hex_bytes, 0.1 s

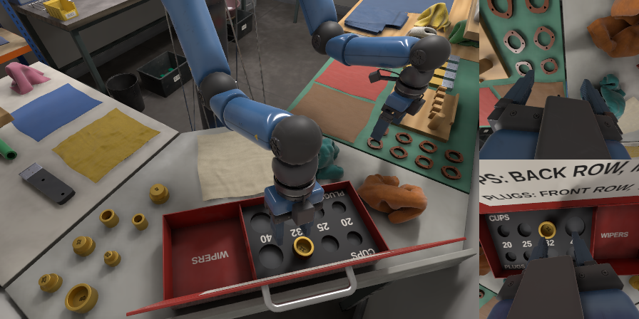R 97 498 218, 7 97 -23, -95 0 -31, 50. L 418 520 546, 0 100 0, -77 0 -64, 94. Base. Camera 625, -1 77 64, 100 2 0

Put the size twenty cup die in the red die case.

7848FE7DE7F184985C77D800800800800800800000800800800
